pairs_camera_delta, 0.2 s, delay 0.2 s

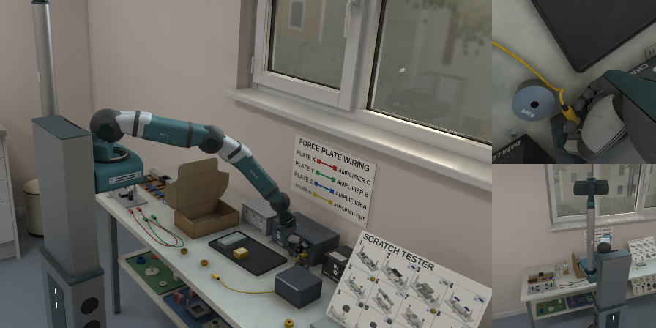R 225 346 1858, 74 67 -8, -39 52 76, 10, tips 18 30 106, 18 66 108, 6 43 66. Base. Camera 1012, 6 -93 -36

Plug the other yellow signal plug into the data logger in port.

position x=-20 y=-43 z=-13 rotation rx=+0.6 ry=+1.3 rz=+0.1 grip=+2 thumb thumb_x=+0 thumb_y=-1 thumb_z=+1 index index_x=+0 index_y=+1 index_z=+0 middle middle_x=+0 middle_y=+0 middle_z=+9 | base forward=+0 left=+0 turn_left=+0.0
